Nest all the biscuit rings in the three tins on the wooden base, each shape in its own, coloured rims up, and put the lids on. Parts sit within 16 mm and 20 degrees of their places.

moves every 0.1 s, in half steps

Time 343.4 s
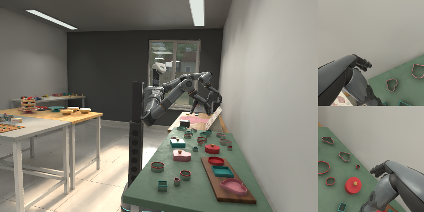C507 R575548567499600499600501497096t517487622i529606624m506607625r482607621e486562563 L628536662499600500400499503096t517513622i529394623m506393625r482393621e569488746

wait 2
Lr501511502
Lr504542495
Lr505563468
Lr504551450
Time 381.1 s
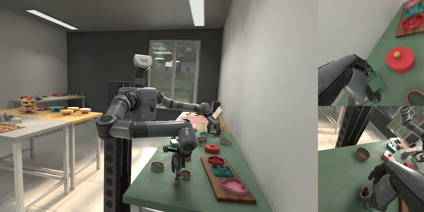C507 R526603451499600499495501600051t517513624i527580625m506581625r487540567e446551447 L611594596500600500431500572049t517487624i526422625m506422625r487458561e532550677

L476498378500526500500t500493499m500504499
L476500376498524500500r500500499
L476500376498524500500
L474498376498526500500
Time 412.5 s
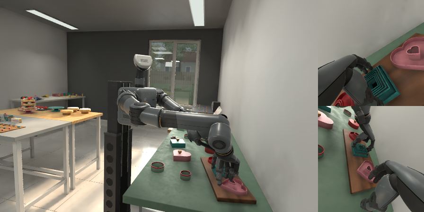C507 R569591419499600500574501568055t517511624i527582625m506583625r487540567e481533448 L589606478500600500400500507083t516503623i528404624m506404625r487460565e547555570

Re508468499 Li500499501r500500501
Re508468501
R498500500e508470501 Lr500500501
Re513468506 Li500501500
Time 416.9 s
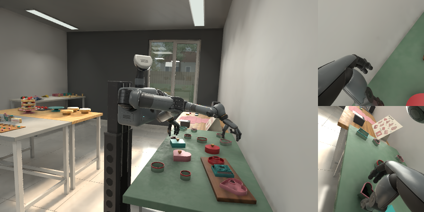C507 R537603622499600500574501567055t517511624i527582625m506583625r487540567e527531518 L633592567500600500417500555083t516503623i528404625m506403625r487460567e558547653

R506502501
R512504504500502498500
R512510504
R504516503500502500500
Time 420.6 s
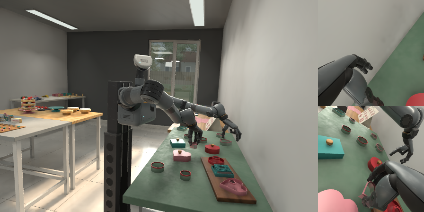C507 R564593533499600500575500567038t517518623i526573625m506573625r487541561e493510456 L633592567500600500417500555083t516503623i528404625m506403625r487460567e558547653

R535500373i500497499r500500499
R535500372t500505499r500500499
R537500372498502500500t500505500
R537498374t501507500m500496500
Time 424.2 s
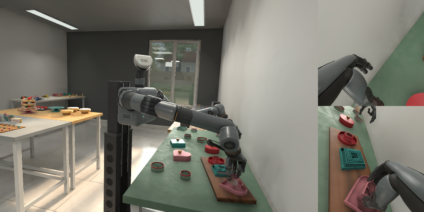C507 R589600443499600500576501565038t517518623i526572625m506572625r487542558e494526454 L633592567500600500417500555083t516503623i528404625m506403625r487460567e552569642

R498536500t501504500i500498500
R500526500t501507500m500497500
R500514500m500497499 L500500500
R498504500t500506499
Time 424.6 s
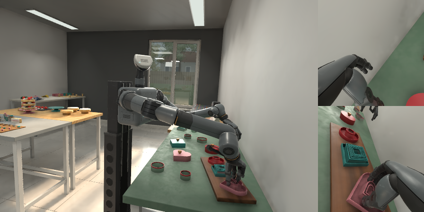C507 R588605443499600500576501565038t517518624i526573625m506572625r487541560e495529455 L633592567500600500417500555083t516503623i528404625m506403625r487460567e552569642

Rt500504499m500498499
Rt500503499r500500501
R500500500r500500502
Rt500502500i500499500m500499500r500500501 L494500511t500504501i500496500m500496500
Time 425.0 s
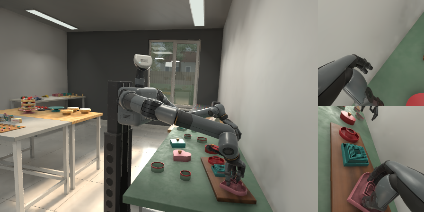C507 R588605443499600500576501565038t517517623i526572625m506572625r487541561e495529455 L633592567500600500417500555084t516503623i528403625m506403625r487460567e552569642

R500500500500498500500t500501500i500501500m500500501r500500499 L485502536t501505500i500495500m500495500
Rt500499500m500501500 L475504565
Rt500499500i500502500m500502500 L466506592
R500490502t500498500i500502500m500503499 L459508610
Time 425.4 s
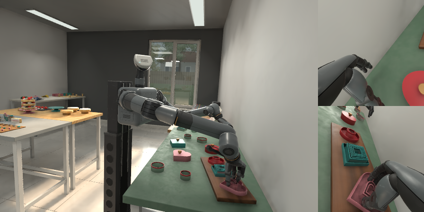C507 R588605443499600500575501566041t517516623i526574625m506574625r487541560e495530455 L626593583500600500417501555093t517508623i529399625m506399625r487460567e544570653

R500474502t500497500i500503500m500503500 L456510615
R498450502500498500500t500493500i501509500m500509500r500500502 L455508615
R489428505500492500500t500495500m500507500r500499504e483458490 L454508617
R480432512500490500500t500498500i500505500r500499505 L452508617
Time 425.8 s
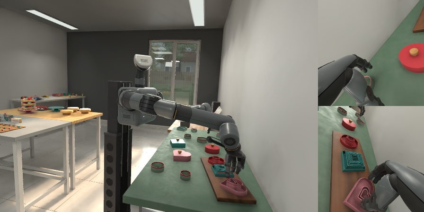C507 R587593444499600499573501568055t517511623i527582625m506582625r487540563e492524453 L616595608500600499417501555093t517508623i529399625m506399625r487460567e527568670

R467464518500492500500 L453508615
R467494520r500500502 L453508613e412496537
Rr500500502 L453510615
Rr500500501 L453510615
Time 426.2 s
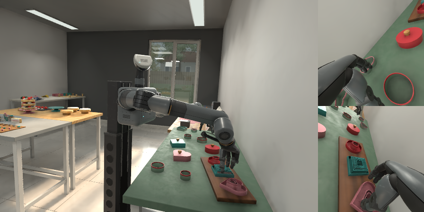C507 R582591446499600499571501570055t517511623i527583625m506583625r487540566e486520450 L605596633501600499417501556093t517508623i529399625m506399625r487460567e507567679

L453510615
R500500502 L450512616
L448512616
L447512612
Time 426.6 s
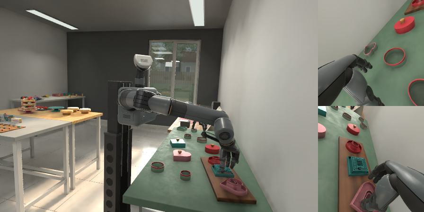C507 R582591447499600500571501570055t517511623i527583625m506583625r487540566e486520450 L594599658501600499417501556093t517508623i529399625m506399625r487460567e490566681

L447512612
L449512612
L449512612502500502500
L449510612
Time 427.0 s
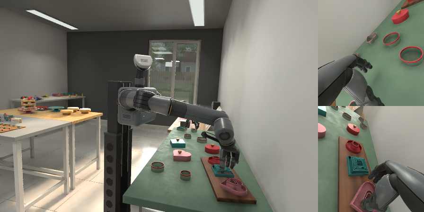C507 R582591447499600500571501570055t517511623i527583625m506583625r487540566e486520450 L582601682500600499417500556093t517508623i529399625m506399625r487460567e479564680

R500500500 L447510612502498500500
L447510610
L447510610
L451508598
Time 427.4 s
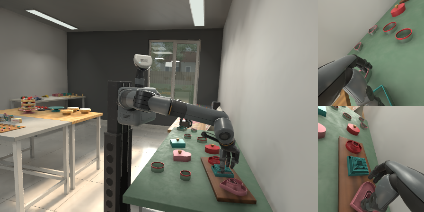C507 R582591447499600500571501570055t517511623i527583625m506583625r487540566e486520450 L571603706501600500416501555093t517508623i529399625m506399625r487460567e475563680

L461506580
L475504551
L489502523
hold
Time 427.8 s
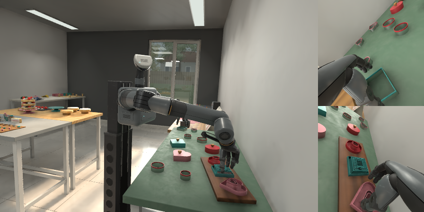C507 R582591447499600500571501570055t517511623i527583625m506583625r487540566e486520450 L566604715500600500417501555093t517508623i529399625m506399625r487460567e475561681

hold
hold
L500508498
L500518498
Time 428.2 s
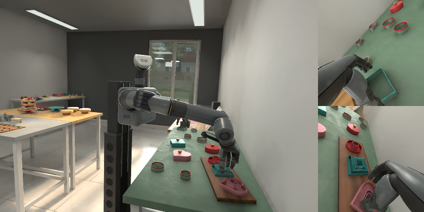C507 R582591447499600500571501570055t517511623i527583625m506583625r487540566e486520450 L566605715500600500417500555093t517508623i529399625m506399625r487460567e475561681

L500526498
L500528498
L500524500
L500516502
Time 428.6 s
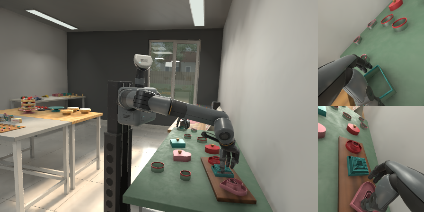C507 R582591447499600499571501570055t517511623i527583625m506583625r487540566e486520450 L566610715500600500416500555093t517508623i529399625m506399625r487460567e476563680

L500508500
hold
hold
L500500500
R498500502500498500500t500497500i500503500m500503500 Lt500495501i500503500m500503500
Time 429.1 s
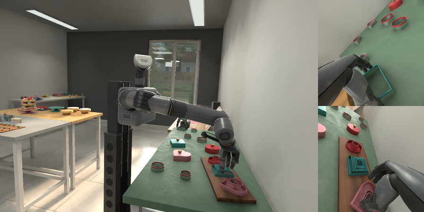C507 R582591447499600499571501570055t517511623i527583625m506583625r487540566e486520450 L566611715500600500416500555093t517508623i529399625m506399625r487460567e476564680

R481502510500496500500t500495500i500505500m500505500 Lt500492501i500505500m500505500
R461506519500490500500 L500500500500502500500m500505500
R440510528500472500500 Li500504500m500505500
R427510535502456500500e465496487 Lt499500500i500501500m500501500
